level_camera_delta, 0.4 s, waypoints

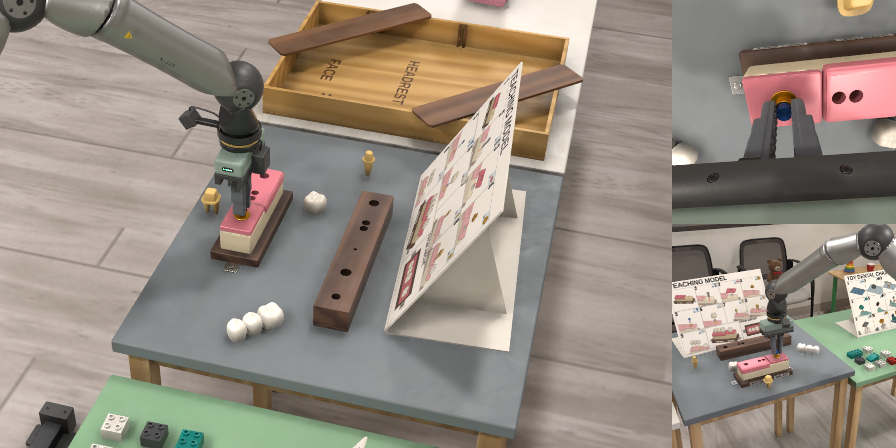R -124 1107 1458, 0 100 0, 27 0 96, 12. Base. Camera 1979, 2 62 79, 100 -3 0

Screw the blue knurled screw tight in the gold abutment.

R500502500500601500488 B500500500
